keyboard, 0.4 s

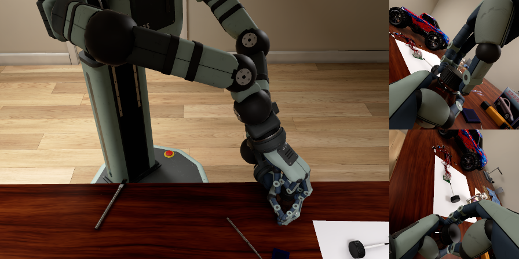R 192 575 485, 2 100 0, 77 -1 -63, 19, tips -6 26 101, 22 53 105, 7 62 106, -8 36 46. L 180 617 440, -32 10 -94, -95 1 32, 0, tips 14 -37 97, 17 -41 103, 4 -34 98, -9 -36 99. Camera 659, 0 65 76, 100 1 0

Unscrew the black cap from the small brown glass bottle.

R> d3 r1 s5 z6 thumb 2 -7 1 index 0 7 0 middle 0 6 -1
